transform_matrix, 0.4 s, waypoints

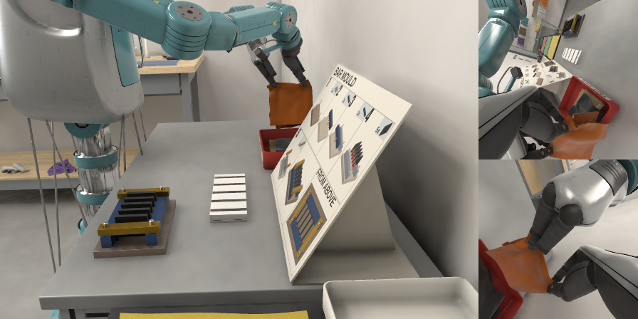R 615 16 185, 48 0 -88, 0 100 0, 0, tips 16 36 125, 17 50 125, 6 45 63. L 529 17 184, 48 1 -88, -1 100 0, 0, tips 15 -38 124, 17 -52 126, 7 -45 63. Base. Camera 431 -1169 383, -1 94 -34, 100 -1 -3
right matrix: -0.876 -0.004 0.481 0.615 -0.004 1.000 0.002 0.016 -0.481 -0.001 -0.876 0.185; gripper: 0.000; thumb: 0.016 0.036 0.125; index: 0.017 0.050 0.125; middle: 0.006 0.045 0.063
left matrix: -0.876 -0.006 0.483 0.529 -0.003 1.000 0.007 0.017 -0.483 0.005 -0.876 0.184; gripper: 0.000; thumb: 0.015 -0.038 0.124; index: 0.017 -0.052 0.126; middle: 0.007 -0.045 0.063
base: 0.000 0.000 0.000

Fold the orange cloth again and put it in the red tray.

right matrix: -0.868 -0.005 0.497 0.621 -0.002 1.000 0.005 0.033 -0.497 0.003 -0.868 0.170; thumb: 0.019 0.069 0.109; index: 0.023 0.019 0.107
left matrix: -0.870 -0.007 0.493 0.533 -0.005 1.000 0.004 0.034 -0.493 0.001 -0.870 0.169; thumb: 0.019 -0.069 0.109; index: 0.023 -0.020 0.107; middle: 0.007 -0.045 0.062
